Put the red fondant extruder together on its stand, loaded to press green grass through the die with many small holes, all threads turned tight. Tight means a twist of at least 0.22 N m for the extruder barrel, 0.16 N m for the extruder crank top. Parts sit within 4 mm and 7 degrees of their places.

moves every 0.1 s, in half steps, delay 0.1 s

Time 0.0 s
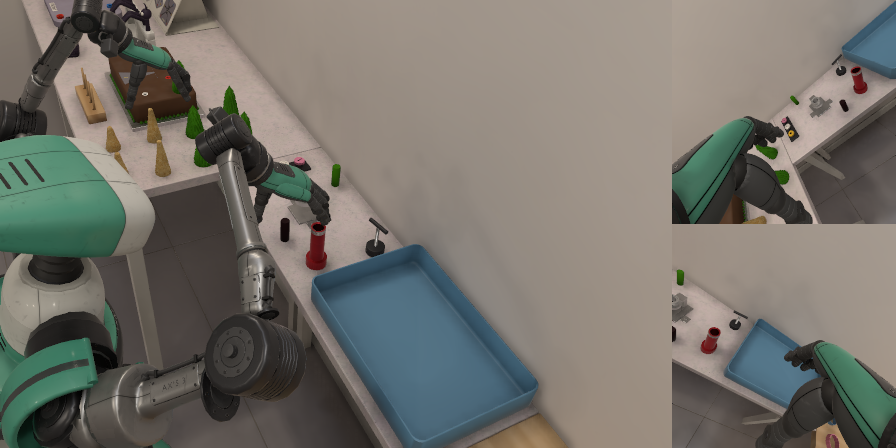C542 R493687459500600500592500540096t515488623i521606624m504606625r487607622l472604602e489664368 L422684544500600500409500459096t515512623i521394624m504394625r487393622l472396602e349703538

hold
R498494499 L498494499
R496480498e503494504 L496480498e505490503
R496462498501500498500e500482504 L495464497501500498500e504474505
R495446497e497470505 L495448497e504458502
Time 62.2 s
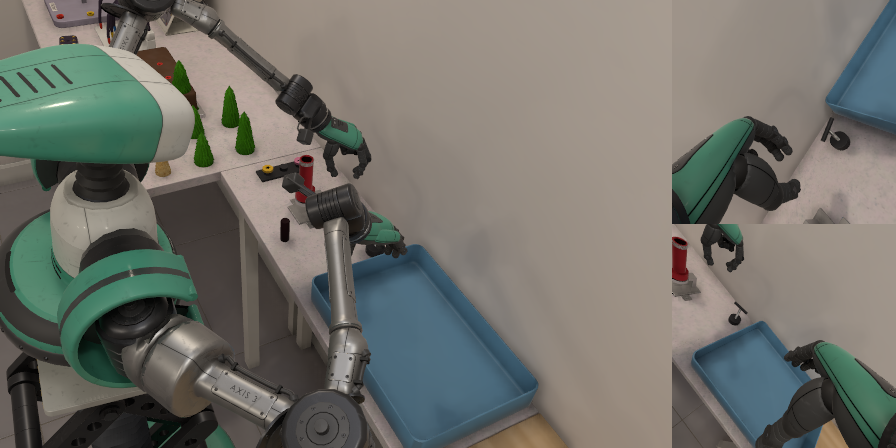C542 R526699446500600500568500573096t515488623i521606624m504606625r487607622l472604602e511667344 L525719534508600505401509488032t515477624i523429626m506430626r490460566l478461560e427626537

L569518452472440481500e538586549
L575530451473436475500e550608548
L568548456475440474500e562604528
L548564468483456480500
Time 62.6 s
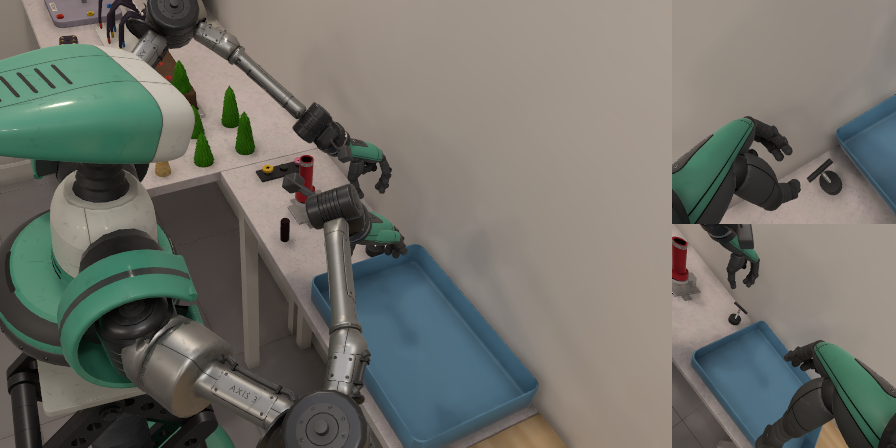C542 R526699446500600500568500573096t515488623i521606624m504606625r487607622l472604602e511668344 L538724525520598493414515452032t515477624i523429626m506430626r490460566l478461560e434640544

L523566482492478489500
L505550494
L496526498
hold
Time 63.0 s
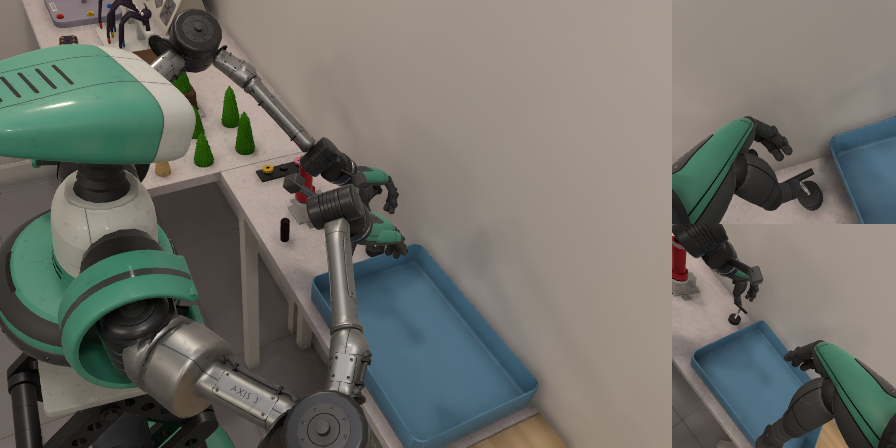C542 R526699446500600500568500573096t515488623i521606624m504606625r487607622l472604602e511667344 L543735522528596492423517439032t515477624i523429626m506430626r490460566l478461560e443652545

hold
L500500500
L500508500t500494500i500507500m500506500
L502522501
L501534503t500495500i500507500m500506500
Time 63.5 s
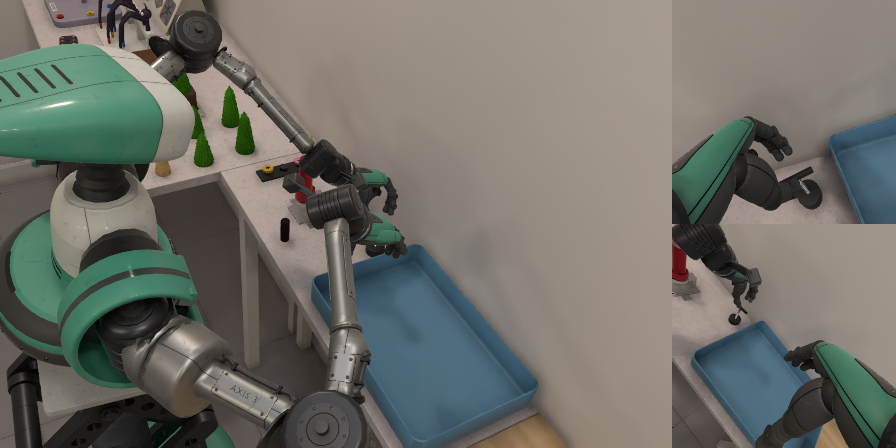C542 R526699446500600500568500573096t515488623i521606624m504606625r487607622l472604602e511667344 L543737522528596491423517439026t515474625i524433626m506433626r490460566l478461560e444653545

L501540503i500503499m500502499
L500530500t500492498i500505498m500504498r500500499l501500499
L500516500t500499500i500501500m500501500r500500501l501500500
L500502500t500494498i500503499m500503499r500500499l500500499
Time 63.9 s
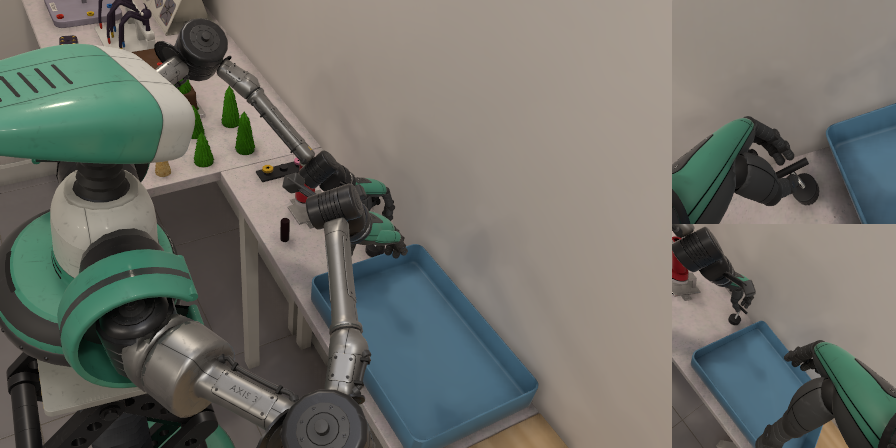C542 R526699446500600500568500573096t515488623i521606624m504606625r487607622l472604602e511668344 L543743522528596491423517439013t515467624i524440625m506438624r490460565l479461559e446657544

Lt501490497i499505499m500505499r500500497l500500497
Lt500498501i500503501m500503501r500500501l500500501
Lt499506502i500497501m500500501r500500502l500500501
Lt500498499i500501499m500500499r500500501
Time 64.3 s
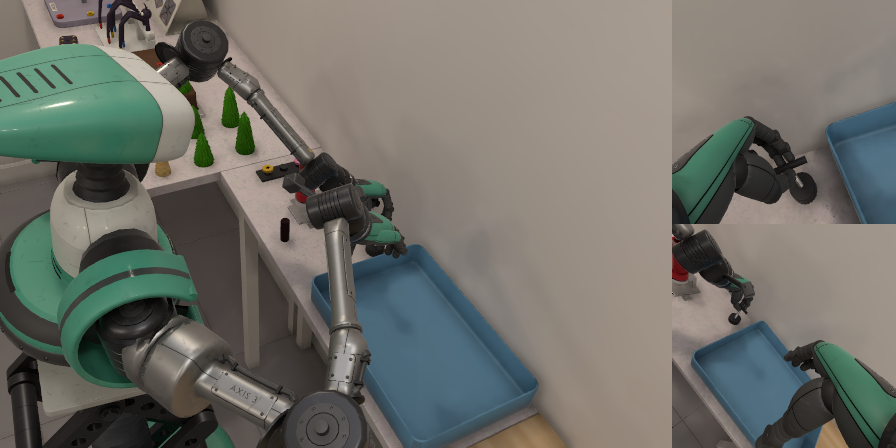C542 R526699446500600500568500573096t515488623i521606624m504606625r487607622l472604602e511667344 L543743522528596492423517439009t515465624i523442626m506441625r490460565l479461559e446657544

Lt501485495i499508497m499507497r500500497l501500498
Lt502478492i498511496m499510496
Lt502482494r500500497l501499497
Lr500500497
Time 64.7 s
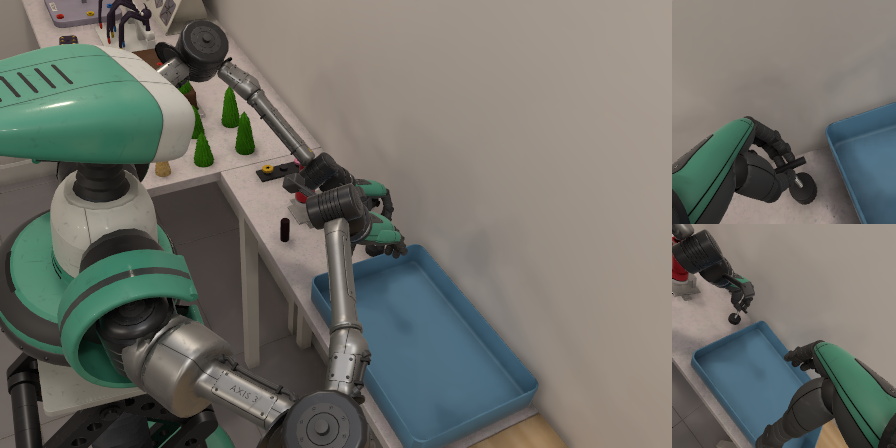C542 R526699446500600500568500573096t515488623i521606624m504606625r487607622l472604602e511667344 L543744522528596491423517439005t515462623i523443625m506443624r490460563l479461557e446657544

Li499510497r500500497l500500498
Lr500500497l500500498
Lr500500497l500500498
hold
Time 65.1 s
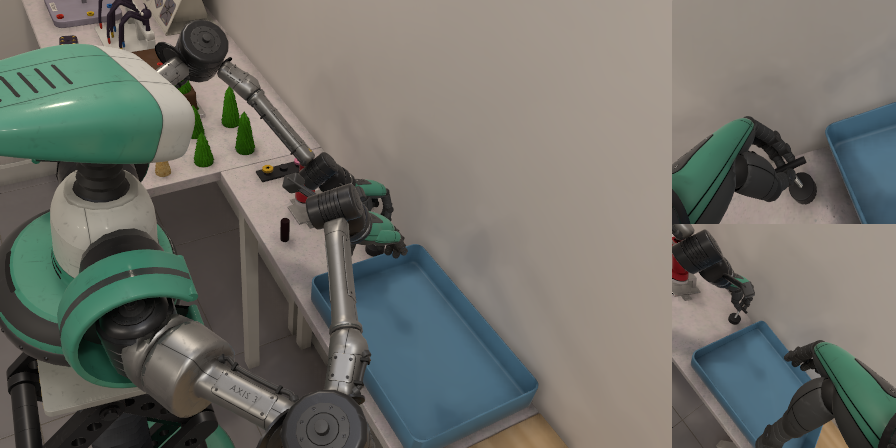C542 R526699446500600500568500573096t515488623i521606624m504606625r487607622l472604602e511667344 L543744522528596491423517439005t515462623i523443625m506443624r490460560l479460555e446657544

L500488500r500499498l500499498
L500466500
L499436502
L494408504r499499499l500499499
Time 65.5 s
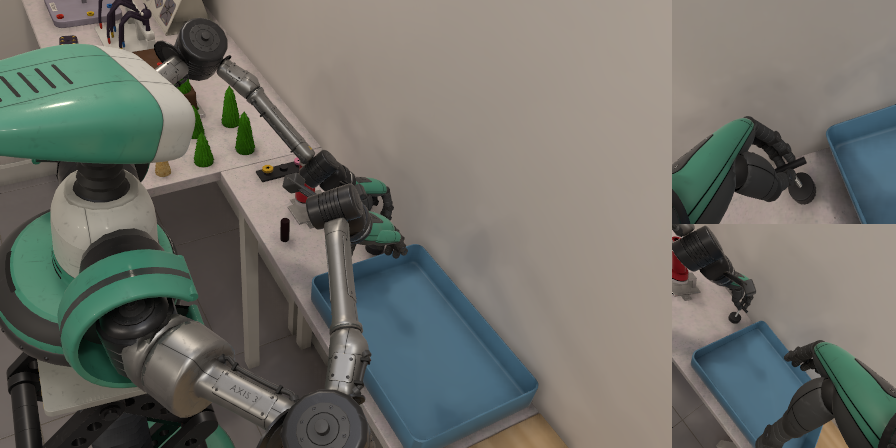C542 R526699446500600500568500573096t515488623i521606624m504606625r487607622l472604602e511668344 L543739523528596491423517439005t515463623i524443625m506443624r490459557l478459552e444653545

L481394511500498500500
L464394522500496500500
L444408539500494500500r500499499l500500499
L429424551500492500500
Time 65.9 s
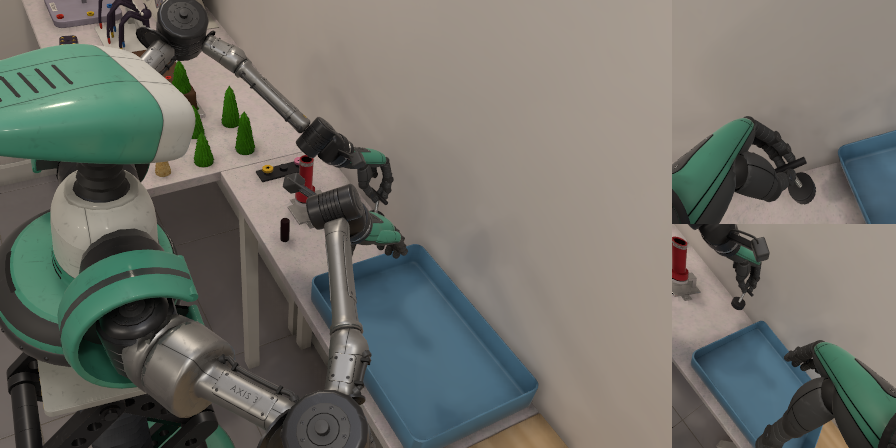C542 R526699446500600500568500573096t515488623i521606624m504606625r487607622l472604602e511667344 L538719526529596492424518437005t515463623i524443625m506443624r490458557l478458552e431643547

L417436556499490502500
L413442559499490502500
L413444559499490502500
L413444559500490500500
